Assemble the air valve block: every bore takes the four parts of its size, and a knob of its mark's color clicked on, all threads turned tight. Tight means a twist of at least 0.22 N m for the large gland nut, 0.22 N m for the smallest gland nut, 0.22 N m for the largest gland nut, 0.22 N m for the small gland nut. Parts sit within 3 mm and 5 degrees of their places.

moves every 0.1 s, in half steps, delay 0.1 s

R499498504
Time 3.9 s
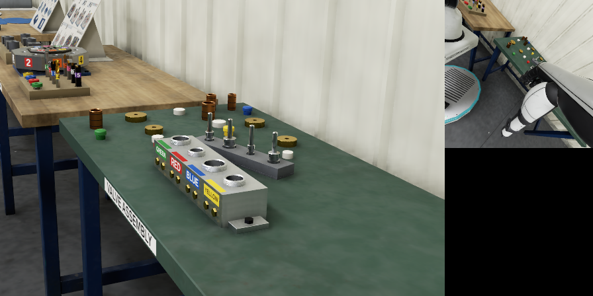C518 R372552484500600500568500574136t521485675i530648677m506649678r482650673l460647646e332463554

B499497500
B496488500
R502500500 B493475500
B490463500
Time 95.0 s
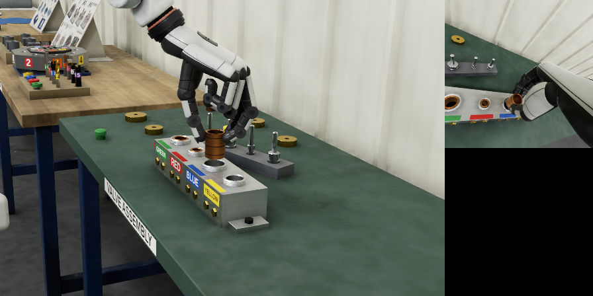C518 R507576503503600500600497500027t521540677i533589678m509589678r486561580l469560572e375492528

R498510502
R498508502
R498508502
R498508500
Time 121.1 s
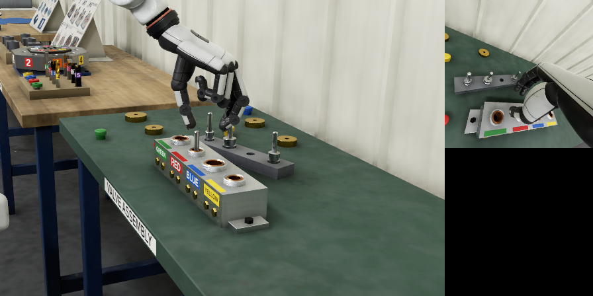C518 R504577539504600500600496500051t521530677i534602678m508602678r486558590l469556581e368491533

R537488591500502500500r500500503
R534494581500502498500r500500503
R526500566r500500501l501499501
R520504551l501499501
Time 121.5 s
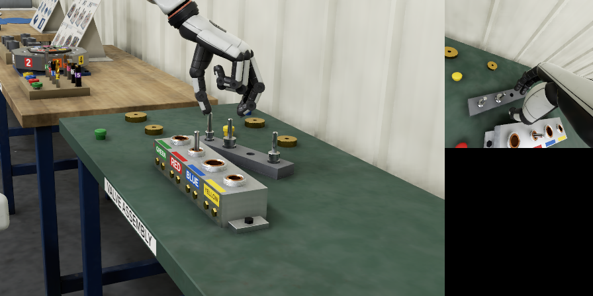C518 R512576557503600499600497499052t521530677i534603678m508603678r486558593l469556584e376492536

R512508532
R506510517
R499508506
R498502502
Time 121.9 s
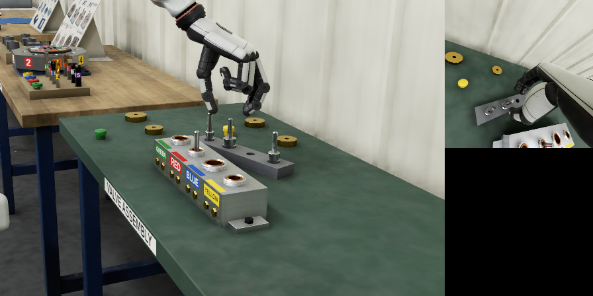C518 R514578562503600500600497499052t521530677i534603678m508603678r486557593l470555584e379493537

hold
hold
R498524500500502500500t500505500i500495500m500494500
R498548500
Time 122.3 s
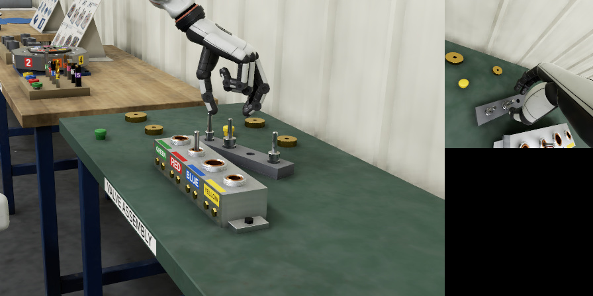C518 R513582562503600500600497498046t522533677i534600678m508599678r486557593l470555584e379493537

R500564502t500505500i500495500m500494500
R498562500t500504500i500495500m501494500
R498550500t500504500i500495500m501494500
R498530500t500504500i500494500m500494500
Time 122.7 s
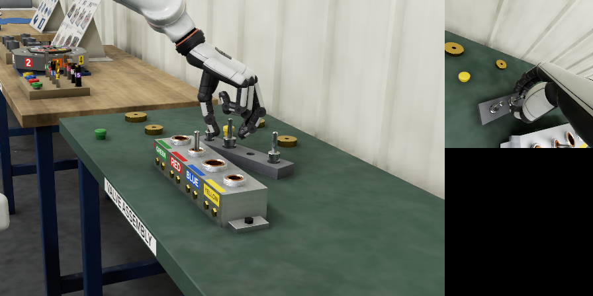C518 R514593562503600500600497498035t522537677i534594678m509592678r486557593l470555584e383494538

R498514500t500504500i500494500m500494500
Rt500504500i500494500m500494500
Rt500504500i500494500m500494500
Rt499505500i500494500m500500499
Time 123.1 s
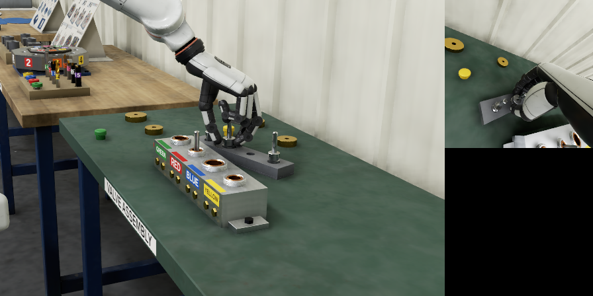C518 R514595562504600500600496498023t522542677i534587678m509586679r486557593l470555584e384494538

Rt499500500i500494500
Rt500501500i500499500m500497499
Rt501507499i499497499m500494499r500500499l500500499
Rt501512497i499495498m499492498r500500496l501500496
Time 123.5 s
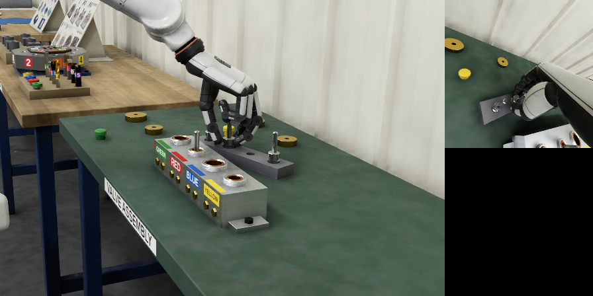C518 R514595562504600500600496498021t521543677i534584679m509586678r486557593l470555584e384494538

Rt501512497i499495498l501501496
Rt501513497i499494498m499492498r500500496l501501496
Rr500500496l501501496
Ri499493498r500500496
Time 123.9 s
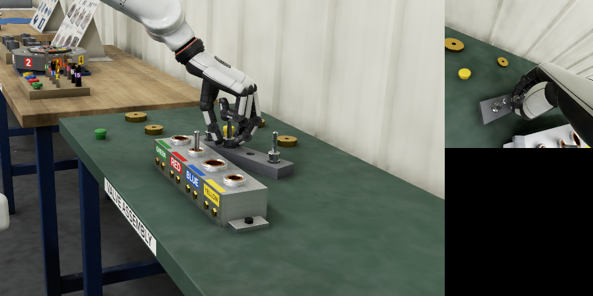C518 R514595562504600500600496498019t522544677i534583678m508584679r486557588l470556579e384494538

Rm500493497r500501496l500501497
Rt501513496r500501496l500501497
R498498500t501514496m500492497r499501496l500501497
R498492500i498493498r499501497l500501497
